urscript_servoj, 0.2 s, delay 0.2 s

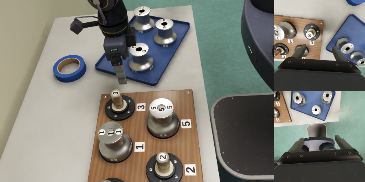R joints -55 8 -17 94 -13 91 39, 331 -83 335, 0 0 -100, 0 -100 0, 110. L joints -1 40 5 77 -26 67 16, 555 206 128, 0 0 -100, 0 -100 0, 92. Torso joints 495. Camera 431 733 636, 13 -65 -75, -99 -4 -13
servoj([-0.9648, 0.1404, -0.3036, 1.6452, -0.2333, 1.5824, 0.6820]) # right
rq_move(0) # right
servoj([-0.0223, 0.6981, 0.0932, 1.3445, -0.4494, 1.1742, 0.2866]) # left
rq_move(42) # left
set_torso([0.495])

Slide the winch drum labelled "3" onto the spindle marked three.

servoj([-0.9651, 0.1403, -0.3034, 1.6429, -0.2331, 1.5843, 0.6818]) # right
servoj([-0.1933, 0.7533, 0.1269, 1.3793, -0.4627, 1.1616, 0.5091]) # left
